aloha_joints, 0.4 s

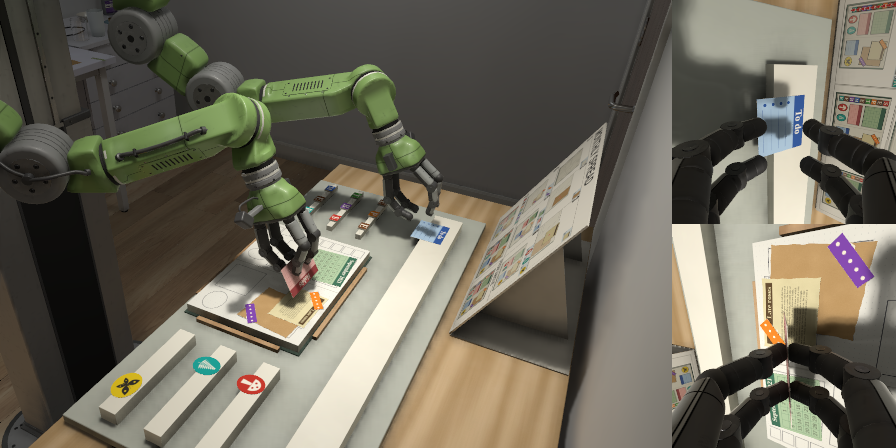R joints -35 -17 52 73 132 105 0, 499 18 90, 43 0 -90, -90 -1 -43, 0, tips 19 -3 145, 18 9 145, -18 10 145, -18 -2 144. L joints 15 -8 50 62 162 88 -40, 617 305 87, 51 0 -86, 86 0 51, 29, tips 19 23 146, 18 -23 147, -18 -22 146, -18 23 147. Torso joints 749. Base. Camera 868 -663 657, -35 77 -53, 90 43 5
[0.255, -0.138, 0.871, 1.074, 2.826, 1.532, -0.702, 0.23, 0.019, 0.023, 0.146, 0.018, -0.023, 0.147, -0.018, -0.022, 0.146, -0.018, 0.023, 0.147, -0.609, -0.301, 0.913, 1.272, 2.311, 1.833, -0.007, 0.00, 0.019, -0.003, 0.145, 0.018, 0.009, 0.145, -0.018, 0.010, 0.145, -0.018, -0.002, 0.144, 0.749, 0.000, 0.000, 0.000]

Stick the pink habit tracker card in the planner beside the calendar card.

[0.255, -0.127, 0.843, 1.095, 2.825, 1.537, -0.703, 0.24, 0.019, 0.023, 0.146, 0.018, -0.023, 0.147, -0.018, -0.023, 0.147, -0.018, 0.023, 0.147, -0.798, -0.239, 0.925, 1.179, 2.247, 1.922, 0.124, 0.00, 0.019, 0.002, 0.143, 0.018, 0.001, 0.141, -0.018, 0.001, 0.141, -0.018, 0.007, 0.140, 0.751, 0.000, 0.000, 0.000]
